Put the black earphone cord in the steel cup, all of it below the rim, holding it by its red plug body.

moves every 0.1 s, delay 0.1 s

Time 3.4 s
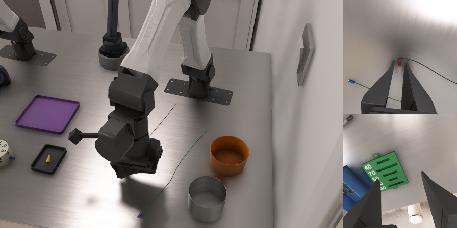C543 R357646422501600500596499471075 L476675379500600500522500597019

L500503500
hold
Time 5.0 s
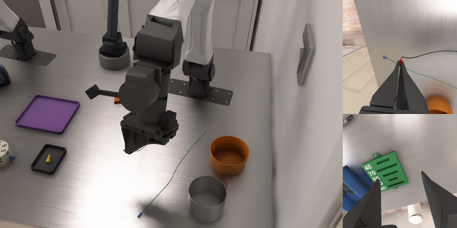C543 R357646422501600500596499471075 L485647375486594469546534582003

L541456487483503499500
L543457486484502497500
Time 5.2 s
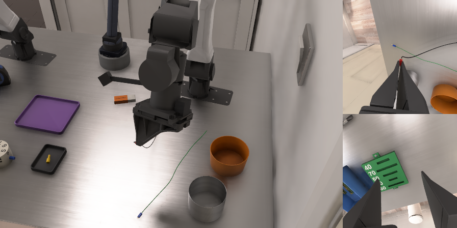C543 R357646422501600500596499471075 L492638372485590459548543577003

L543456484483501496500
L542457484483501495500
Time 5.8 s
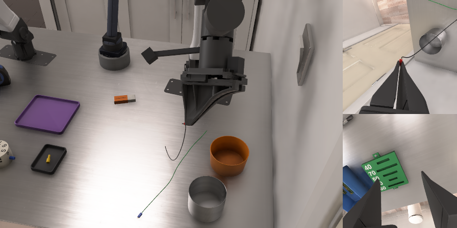C543 R357646422501600500596499471075 L515616363494574433555559559003

L522471491483506488500
L515474493484507487500
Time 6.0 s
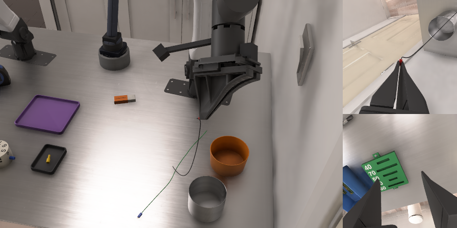C543 R357646422501600500596499471075 L520610361497567426561560551003

L509476495486508486500
L504479497487509485500
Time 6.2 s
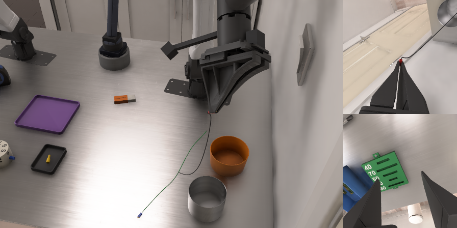C543 R357646422501600500596499471075 L523606360499559419568559542003

L502480498488510485500
L501480499489510484500
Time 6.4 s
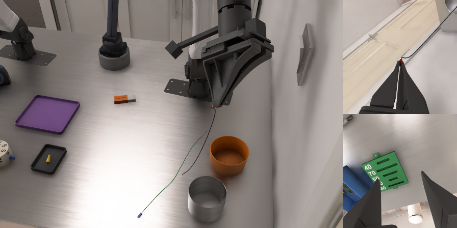C543 R357646422501600500596499471075 L523602360499553415576556534003

L500480499490509484500
L499480500491508484500
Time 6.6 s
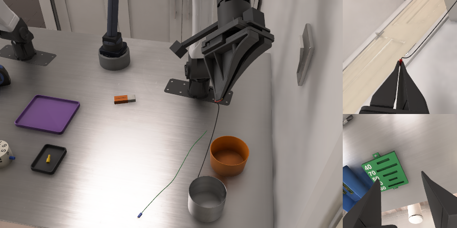C543 R357646422501600500596499471075 L524599359499548412582551527003

L500479500492508483500
L500478500493508483500
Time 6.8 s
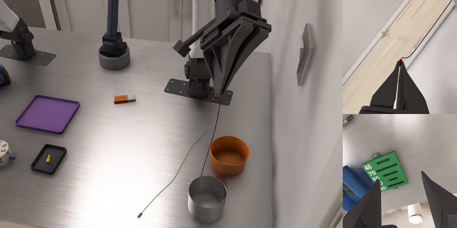C543 R357646422501600500596499471075 L523595360498543410589542518003

L500478499493507483500
L501478499494506483500
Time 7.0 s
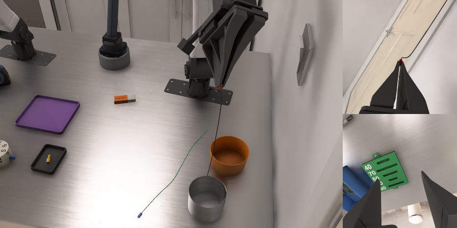C543 R357646422501600500596499471075 L523591360498539408594533512003

L501478499496506483500
L501479499497506484500
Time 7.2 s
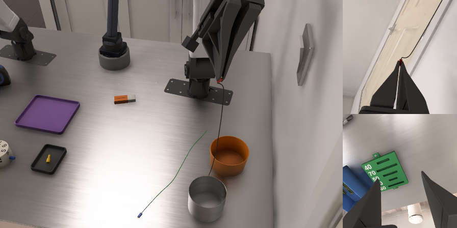C543 R357646422501600500596499471075 L523589359498537407596525508003

L501482500499505485500
L501483500499504488500
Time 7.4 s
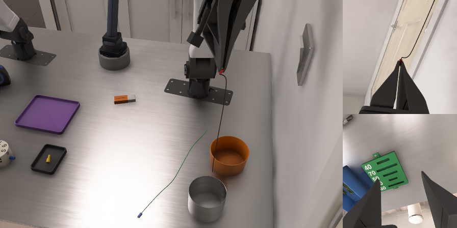C543 R357646422501600500596499471075 L523583359498534406599513503003

L501485500500503490500
L501489500500502493500
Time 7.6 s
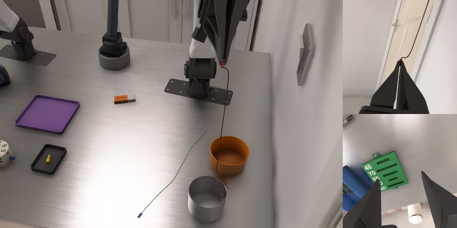C543 R357646422501600500596499471075 L523580359498534406600506500003

L501493500501501495500
hold
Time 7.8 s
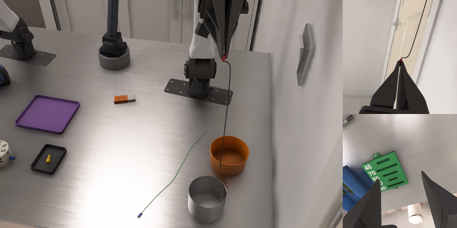C543 R357646422501600500596499471075 L523578359498533406600502499003

L501499500
hold
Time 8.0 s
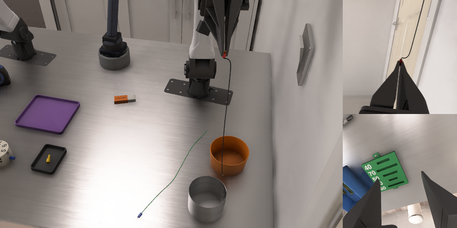C543 R357646422501600500596499471075 L523577359498534406600501499003

hold
hold
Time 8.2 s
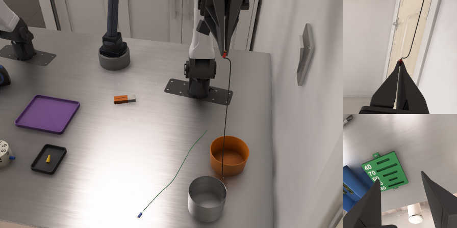C543 R357646422501600500596499471075 L523577359498534406600501498003

hold
hold
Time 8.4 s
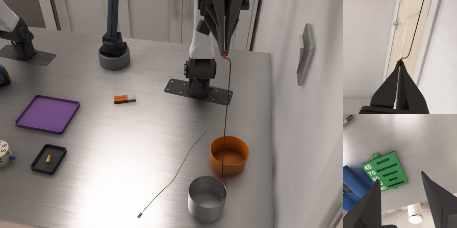C543 R357646422501600500596499471075 L523577359498534406600501499003

hold
hold
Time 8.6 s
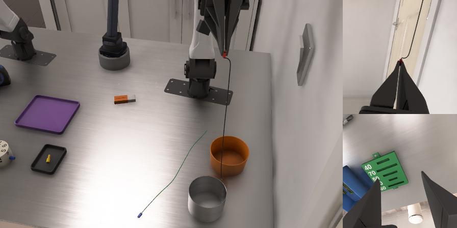C543 R357646422501600500596499471075 L523577359498534406600501499003

hold
hold
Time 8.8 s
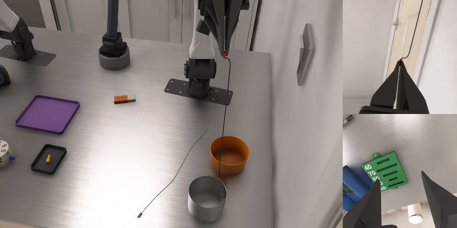C543 R357646422501600500596499471075 L523577359498534406600501499003

hold
hold
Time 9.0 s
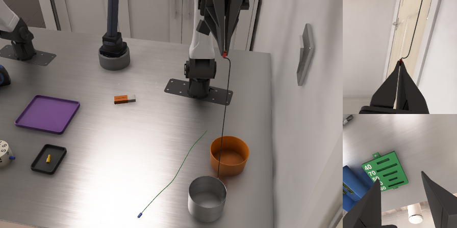C543 R357646422501600500596499471075 L523577359498534406600501499003

hold
hold
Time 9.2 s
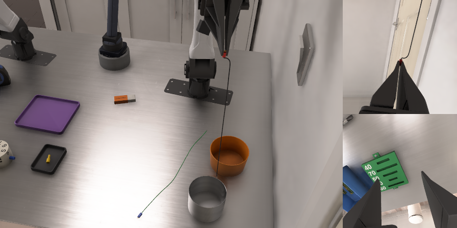C543 R357646422501600500596499471075 L523577359498534406600501499003

hold
hold
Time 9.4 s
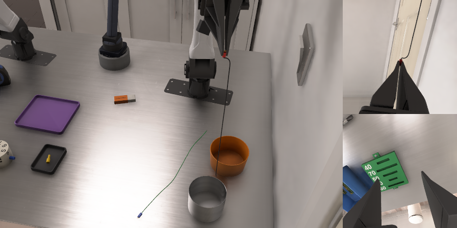C543 R357646422501600500596499471075 L523577359498534406600501499003

hold
hold
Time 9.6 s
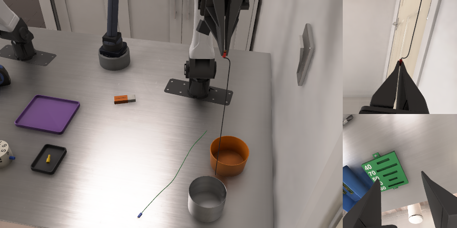C543 R357646422501600500596499471075 L523577359498534406600501499003

hold
hold
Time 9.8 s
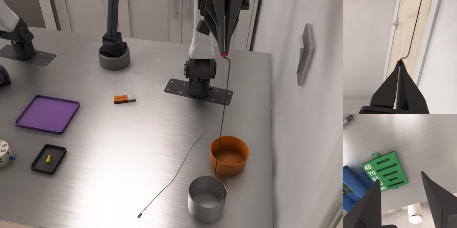C543 R357646422501600500596499471075 L523577359498534406600501499003

hold
L499506498500501499500
L497512495
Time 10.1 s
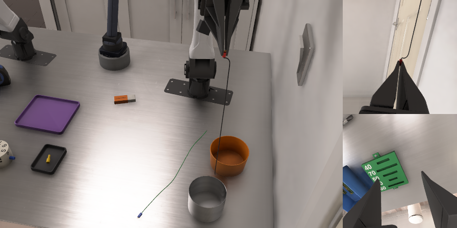C543 R357646422501600500596499471075 L523577359498534406600501498003

L495519491
L495523489500501500500
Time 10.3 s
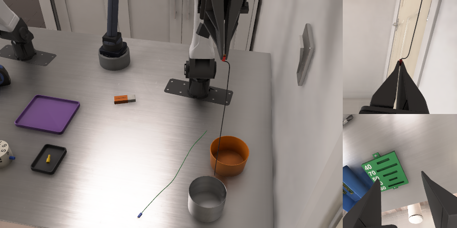C543 R357646422501600500596499471075 L523579358498534406600500498003

L496529491
L499531495
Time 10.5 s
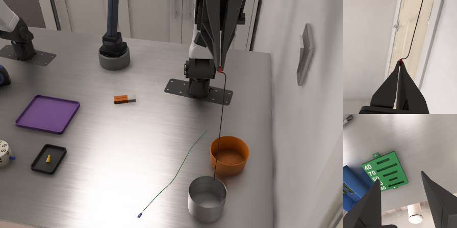C543 R357646422501600500596499471075 L522584356497535406600500497003

L507526499
L514519504500500500500
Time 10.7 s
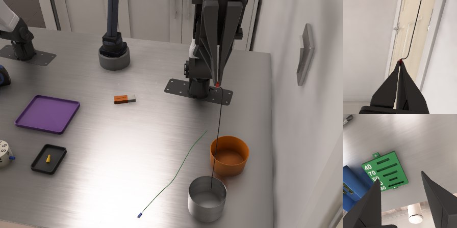C543 R357646422501600500596499471075 L522591355497535406600500497003

L516515513501500500500
L512515520502500500500
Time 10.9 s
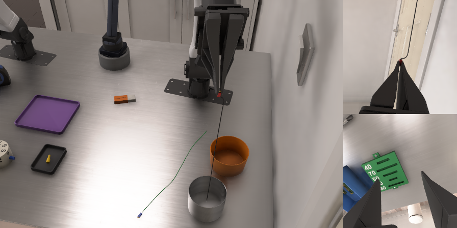C543 R357646422501600500596499471075 L524594356497535406600501497003

L500515520502500499500
L487516516503501499500
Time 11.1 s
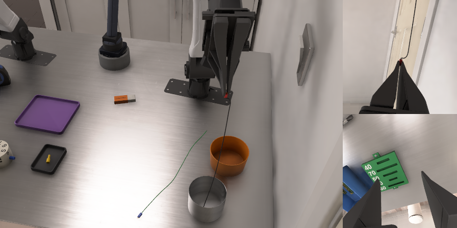C543 R357646422501600500596499471075 L527598360498537407600501498003

L479516509504501499500
L477516502504500500500
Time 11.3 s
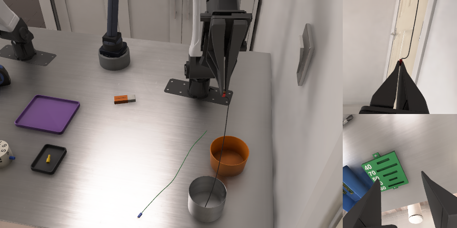C543 R357646422501600500596499471075 L525600362497538407600500497003

L478517495504499500500
L480518488505499500500
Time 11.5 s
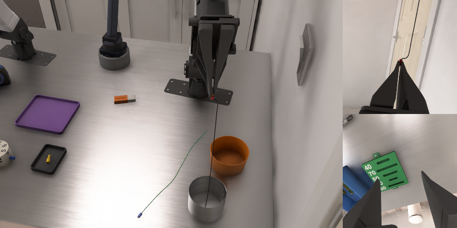C543 R357646422501600500596499471075 L519603363497541409600500497003

L484517482505500500500
L489516479504500500500
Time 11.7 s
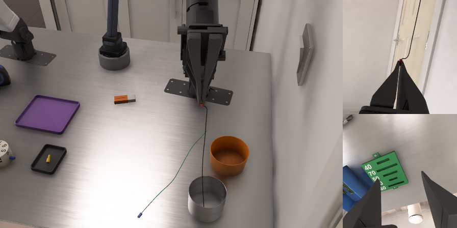C543 R357646422501600500596499471075 L517606361497543410600500497003

L496514477504499500500
L502514476504499500500
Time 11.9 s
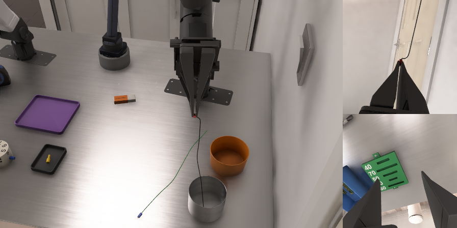C543 R357646422501600500596499471075 L514609358497546411600500496003

L508514478505499500500
L514515481505500501500
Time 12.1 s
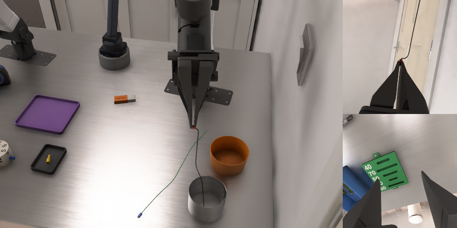C543 R357646422501600500596499471075 L514613352497550413600500497003

L518515486505500500500
L520516492505500500500
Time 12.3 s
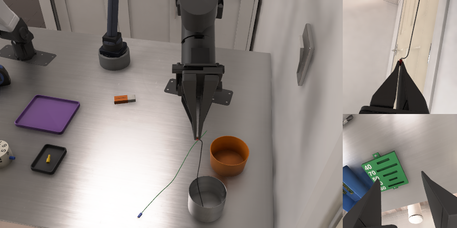C543 R357646422501600500596499471075 L517615350498552415600500497003

L521516498506500500500
L521516504507501500500
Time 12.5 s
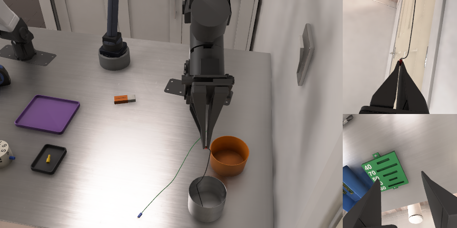C543 R357646422501600500596499471075 L521619348498555417600500498003

L518517510507501500500
L514516514507501499500
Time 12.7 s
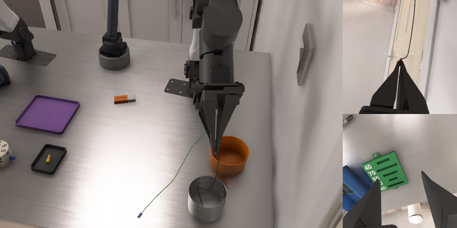C543 R357646422501600500596499471075 L525621349498559419600500497003

L509517519508500499500
L504516521508501500500
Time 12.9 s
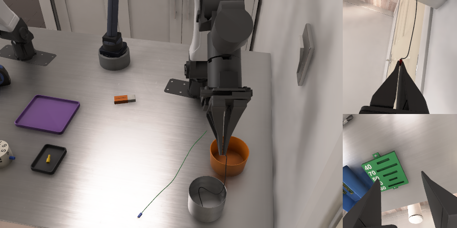C543 R357646422501600500596499471075 L527624350498561421600500497003

L497517521508501500500
L492517520507501500500
